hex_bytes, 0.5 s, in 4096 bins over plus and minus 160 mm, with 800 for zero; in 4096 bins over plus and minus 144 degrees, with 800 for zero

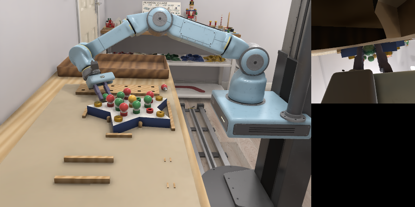R -185 386 980, 47 67 -57, 78 -2 62, 25. Base. Camera 1181, 1 38 92, 100 -3 0

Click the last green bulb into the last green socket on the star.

40289F65F7E58EF7DDFE8800800800
